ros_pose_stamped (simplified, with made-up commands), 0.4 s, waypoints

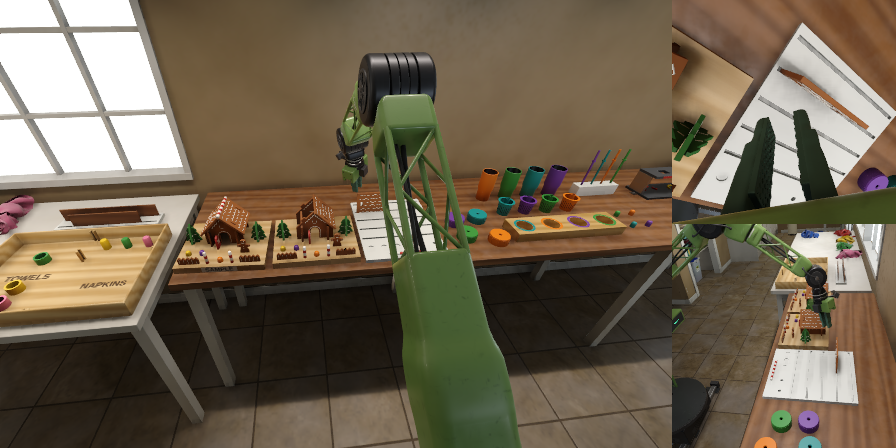R 1065 -11 143, 24 -15 -96, 75 -61 28, 19. Base. Camera 26 185 757, 80 -9 -60, -11 -99 0
pose: {position: {x: 1.0651, y: -0.0109, z: 0.1426}, orientation: {x: 0.893, y: 0.427, z: 0.075, w: 0.119}}
gripper: {position: 0.0195}
base: {forward: 0.0000, left: 0.0000, turn_left: 0.000}

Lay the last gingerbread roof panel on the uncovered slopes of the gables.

pose: {position: {x: 1.0890, y: -0.0897, z: 0.1305}, orientation: {x: 0.802, y: 0.588, z: 0.103, w: -0.016}}
base: {forward: 0.0000, left: -0.0001, turn_left: 0.000}
